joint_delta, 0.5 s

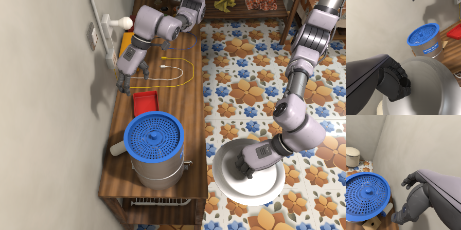R joints 5 7 114 -8 -85 23, 480 -339 1214, 0 0 -100, 92 -39 0, 76, tips 15 1 124, 25 92 126, 5 92 125, -11 40 66, -27 38 60. L joints 33 -9 63 25 -77 -61, 600 99 1117, 0 0 -100, -46 89 0, 25, tips 15 -26 124, 22 -65 126, 5 -67 126, -12 -59 122, -31 -60 109. Torso joints 790. Base. Camera 1026 30 1923, -53 -23 -81, -35 94 -4

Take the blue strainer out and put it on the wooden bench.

R499500501501502501501t500500500i500500500m500500500r500500500l500500499 L500500501498498500485t503477493i499513496m500512495r500500500l500500500 B498447614
